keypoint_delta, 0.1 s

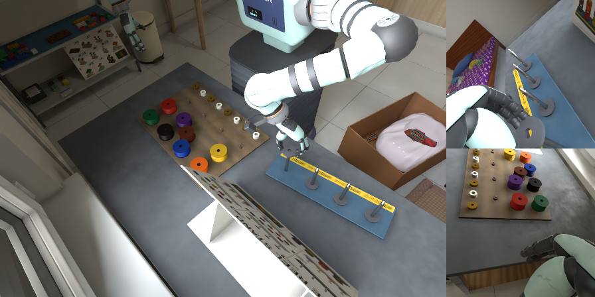R -363 599 1019, 30 89 33, 2 34 -94, 81, tips 13 -10 103, 18 89 104, 3 90 105. L 143 642 470, 0 100 0, -91 0 41, 32, tips 13 -16 104, 20 -62 105, 5 -60 105. Base. Camera 1500, -6 80 60, 100 7 0

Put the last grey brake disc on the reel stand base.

R500500500t500500500i500500500m500500500 L501505501515500494487500506t500490498i499505499m500504499
